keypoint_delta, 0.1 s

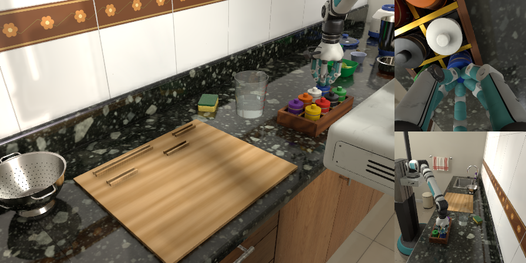R 454 517 1233, 0 100 0, 49 0 87, 9, tips 0 -12 147, 12 -4 146, 8 11 147, -7 11 147, -12 -4 146. Base. Camera 1463, -2 50 86, 100 3 0

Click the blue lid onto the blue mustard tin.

R500507499504500507495500491t500517490i479507485m485482485r514480484l520505486
